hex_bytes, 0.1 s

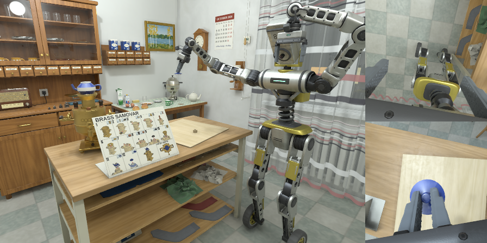R -31 62 1589, -41 90 16, 38 0 93, 14. L 497 -5 1054, 0 100 0, -59 0 81, 110. Base. Camera 524, 0 27 96, 100 1 0

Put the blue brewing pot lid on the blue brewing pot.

800800800800800800FFF800800800800800800000888800806
